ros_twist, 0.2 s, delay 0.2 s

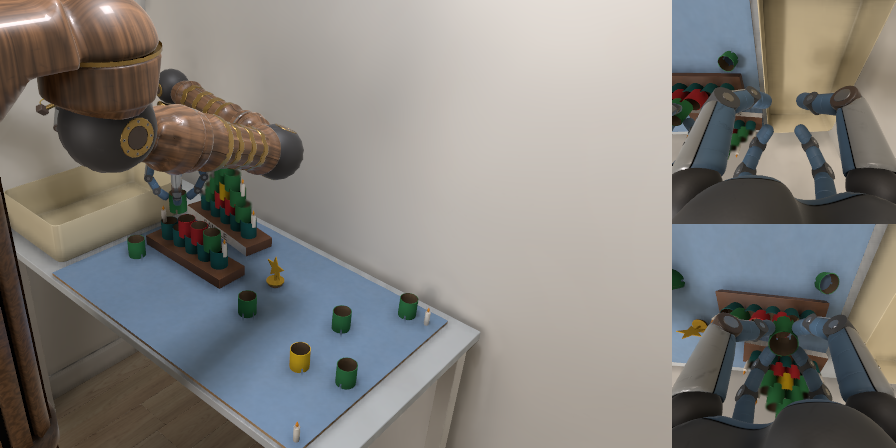R 556 238 209, -2 -1 -100, 63 77 -2, 42, tips 0 -31 178, 30 0 178, 0 30 178, -31 -1 178. L 484 485 292, 15 8 -98, -72 69 -6, 56, tips 0 38 179, 37 0 178, 0 -38 179, -38 0 179. Base. Camera -380 -985 1021, 69 52 -50, 63 -77 7

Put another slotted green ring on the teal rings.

right_twist: {linear: {x: 0.020, y: 0.049, z: -0.120}, angular: {x: 0.02, y: -0.02, z: -0.05}}
right_gripper: {position: 0.027}
right_thumb: {thumb_x: 0.000, thumb_y: 0.000, thumb_z: 0.000}
right_index: {index_x: 0.000, index_y: 0.000, index_z: 0.000}
right_middle: {middle_x: 0.000, middle_y: 0.000, middle_z: 0.000}
right_ring: {ring_x: 0.000, ring_y: 0.000, ring_z: 0.000}
left_twist: {linear: {x: 0.000, y: 0.000, z: 0.000}, angular: {x: 0.00, y: 0.00, z: 0.00}}
left_gripper: {position: 0.056}
left_thumb: {thumb_x: 0.000, thumb_y: 0.000, thumb_z: 0.000}
left_index: {index_x: 0.000, index_y: 0.000, index_z: 0.000}
left_middle: {middle_x: 0.000, middle_y: 0.000, middle_z: 0.000}
left_ring: {ring_x: 0.000, ring_y: 0.000, ring_z: 0.000}
cmd_vel: {linear: {x: 0.000, y: 0.000}, angular: {z: 0.00}}
